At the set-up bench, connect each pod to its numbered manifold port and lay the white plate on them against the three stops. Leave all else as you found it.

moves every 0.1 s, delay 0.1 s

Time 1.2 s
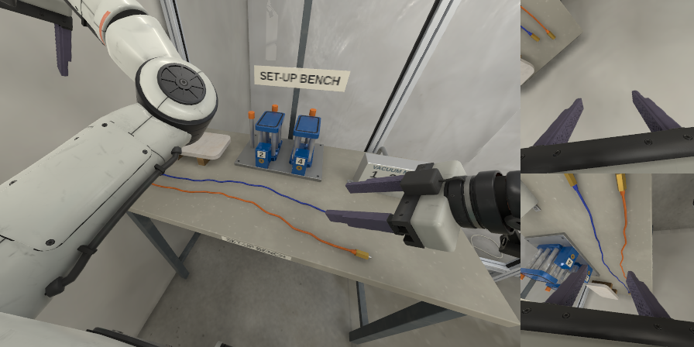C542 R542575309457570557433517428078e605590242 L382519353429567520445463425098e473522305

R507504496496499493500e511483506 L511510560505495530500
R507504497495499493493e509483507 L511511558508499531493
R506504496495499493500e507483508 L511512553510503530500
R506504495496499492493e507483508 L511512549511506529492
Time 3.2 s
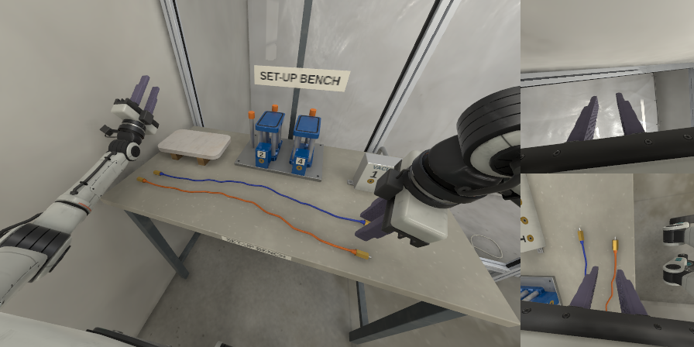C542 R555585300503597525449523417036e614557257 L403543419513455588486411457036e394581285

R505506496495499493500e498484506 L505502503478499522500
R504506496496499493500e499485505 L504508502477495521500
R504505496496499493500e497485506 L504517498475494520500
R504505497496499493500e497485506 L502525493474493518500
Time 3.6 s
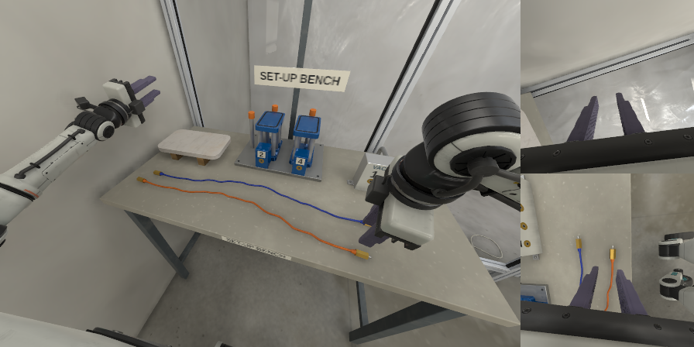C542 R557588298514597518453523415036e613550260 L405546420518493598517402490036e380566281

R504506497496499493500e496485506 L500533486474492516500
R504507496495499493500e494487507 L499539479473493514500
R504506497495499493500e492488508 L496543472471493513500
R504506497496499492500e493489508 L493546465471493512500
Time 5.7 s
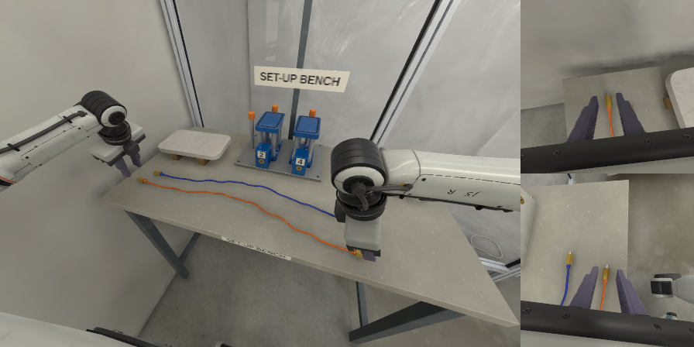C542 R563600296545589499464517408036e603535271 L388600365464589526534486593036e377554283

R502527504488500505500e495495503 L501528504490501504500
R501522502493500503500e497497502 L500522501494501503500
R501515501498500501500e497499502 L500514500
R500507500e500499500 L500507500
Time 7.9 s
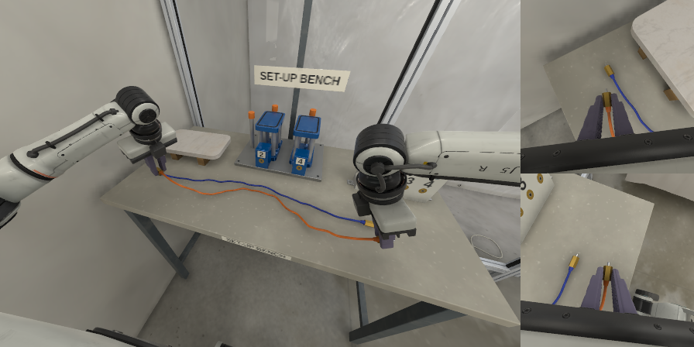C542 R573597299543590496495498400017e606522265 L417597361471591529564497577017e385556290

R526490507499479499500 L561491489501518498500e514493515
R526492507498480499500 L561493489500518497500e516491516
R527494508498480499500 L561495490500517497500e519494517
R527496509499479499500 L560497491501517497500e523495518
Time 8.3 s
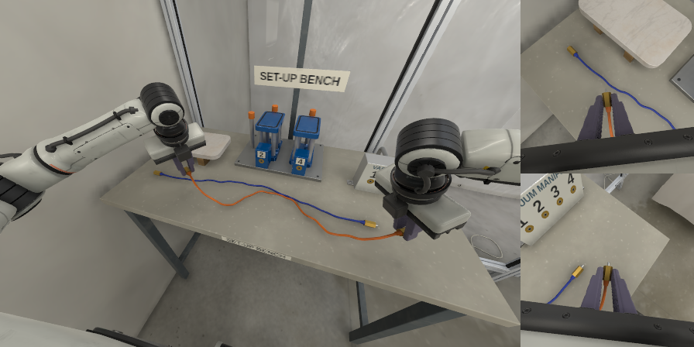C542 R585593302543590508526496404017e615520255 L444593356482591537583493556017e391554297

R527497510499479499500 L561498492501517498500e524494518
R528498511499479499500 L561498492501517497500e529496518
R528500513499479499500 L561499493501517497500e530501516
R528501513499479499500e515513473 L561501495501518497500e531503514
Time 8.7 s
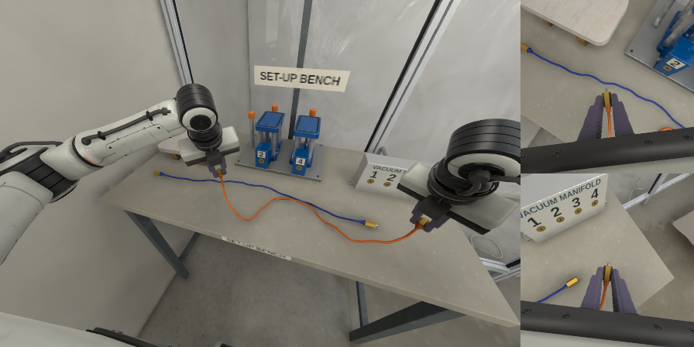C542 R597592307539590520556494417017e623521243 L471592352495591541594490533017e403552305

R528503514499479499500 L561502496501518498500
R529505516499479499500 L561503497501517497500
R528506519499479499500 L561505499501518497500
R527508520499479499500 L560507502502519497500
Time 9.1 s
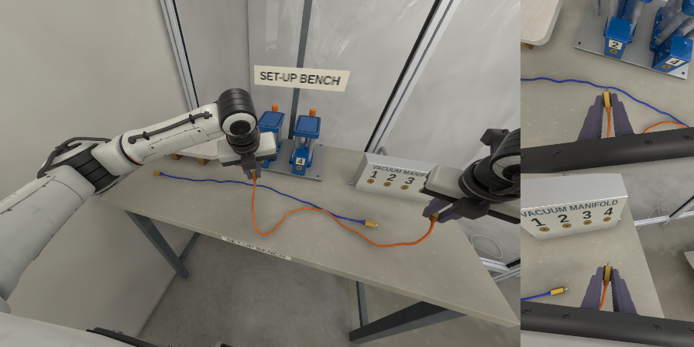C542 R610594314532590530579492439017e629527232 L498593350510591541599487506017e418554311

R526511523499479499500 L559509507502519497500
R524513526499480499500 L556511511501519497500
R519513526500486499500 L546513516501515497500
R513511523500492499500 L534514519502510497500
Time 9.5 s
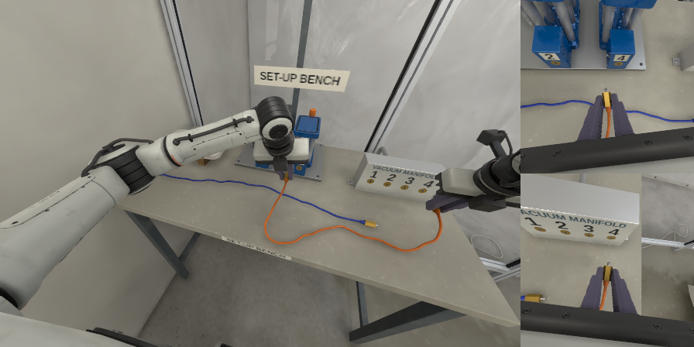C542 R621599324523590537593491466017e630530228 L523597353524590538596484478017e434556314

R507509517 L519512518501505498500
R504506511 L508508514501502499500
R502503505 L503504508
R500500502
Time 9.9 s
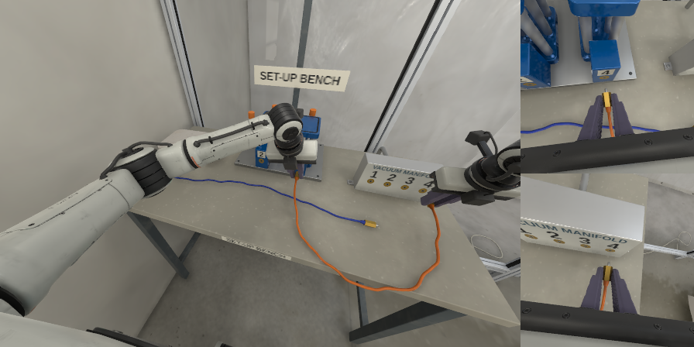C542 R624603331522590538595490470017e629531233 L531602360528588537594482471017e442557313

hold
hold
R501499503500499500500 L500501504499500501500
R502499507 L501501507
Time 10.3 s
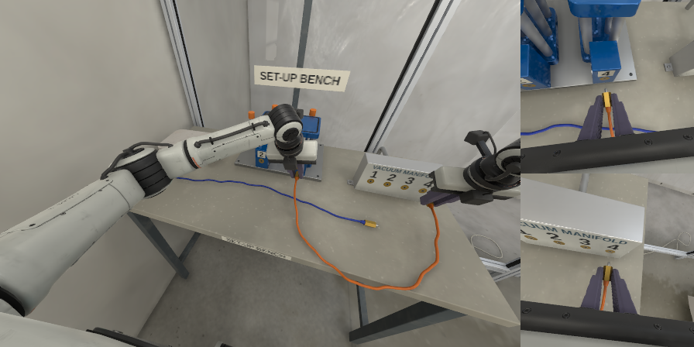C542 R624603331522590538595490470017e629532234 L532602360528588537594482471017e442558313

R502500509 L503500509
R502500509e496496509 L503500509
R502500508 L502500508
R502499507 L502500508
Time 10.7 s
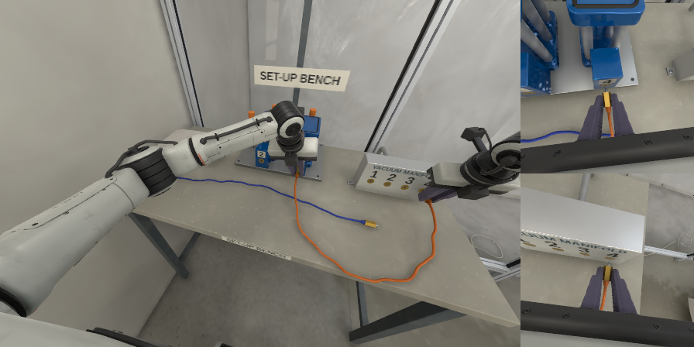C542 R625602335521590538595490471017e628531237 L533602364528589536594483471017e445557313

R502500507 L502499508501499500500
R503500508 L501500508
R503500509 L502500510
R503500511 L503500512
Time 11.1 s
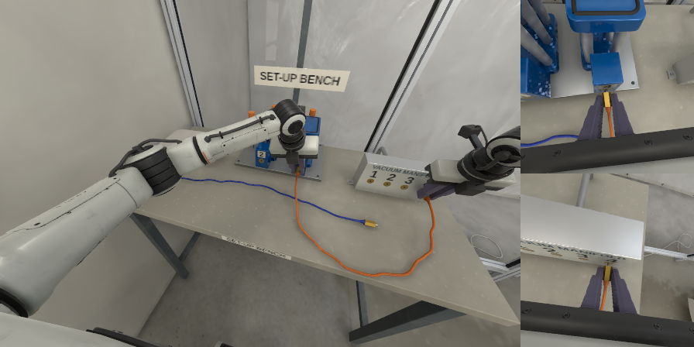C542 R626602338521591537595490471017e627530240 L534602367527589536594483471017e447556314

R504500512 L503500514
R504500514 L503500515
L503500514
R503500510 L502500511
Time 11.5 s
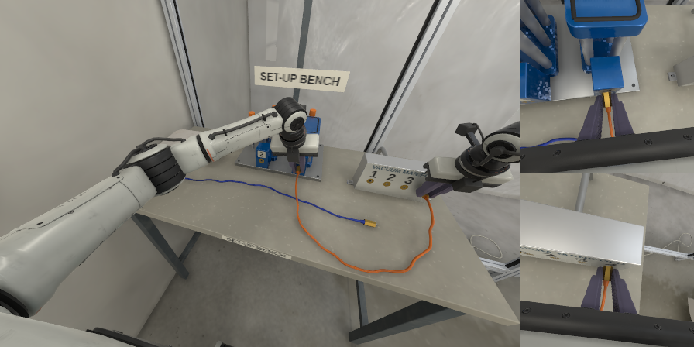C542 R627602340521591536595490471017e626531243 L534602368527590535594483471017e450556314

hold
hold
R502499506 L501500507
R500499503 L500500503
R499499500 L499499500
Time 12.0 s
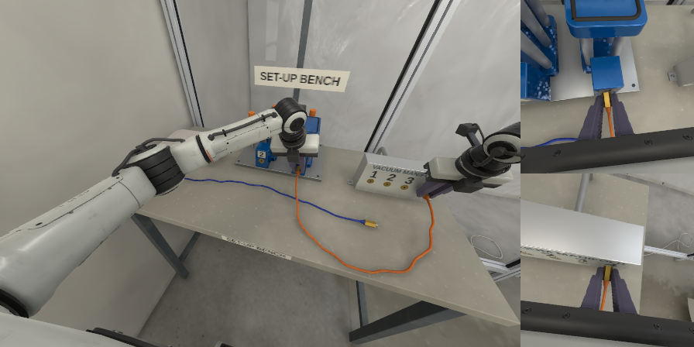C542 R627602339521591536595490471017e626531242 L534602368527590536594483471017e449556313

R499499497 L498499498
L498499497
hold
hold
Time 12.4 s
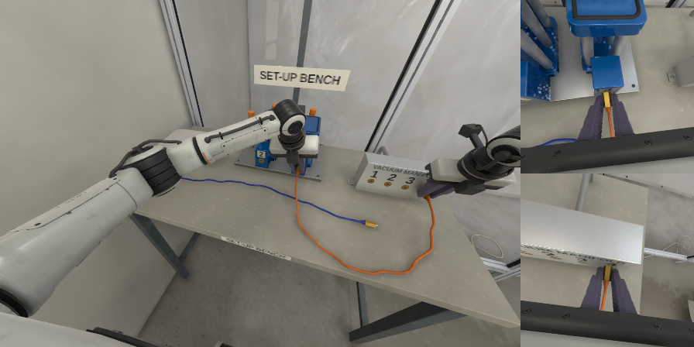C542 R626602338521590538595490471017e626530239 L534602367528588537594483471017e447556313

R499499499 L499499499500500500500 B500500500
hold
hold
hold
R500499500 L500499500
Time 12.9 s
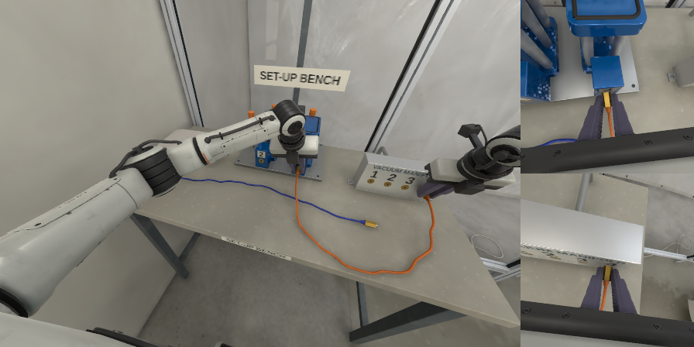C542 R626602338521590538595490471017e626531240 L534602367528588537594483471017e447557313

hold
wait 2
R500499500500500500519 L500500500500500500519
hold
hold
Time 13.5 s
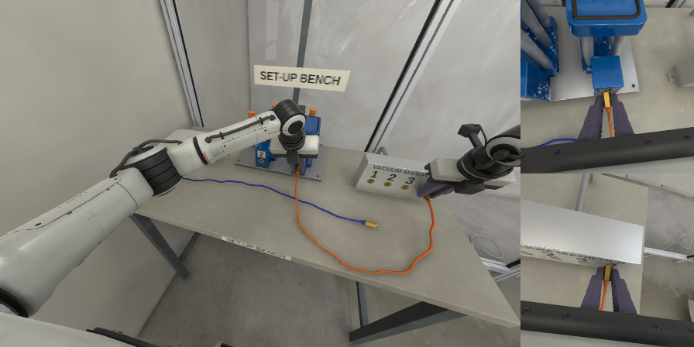C542 R627602338521590538595490471017e626531240 L534602367528589537594483471017e447556313

hold
hold
R500501499 L500500499
R499499498 L497498498
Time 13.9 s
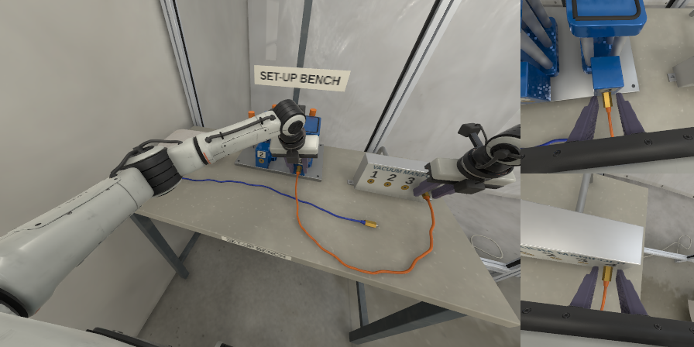C542 R627602338521590538595490471036e626531240 L534602367528589537594483471036e447556313

R495492493 L488491495
R490484489501502500500 L477483492499498500500
R485480486502509501500 L461480493499491500500
R480482486503516502500 L448482496500483501500
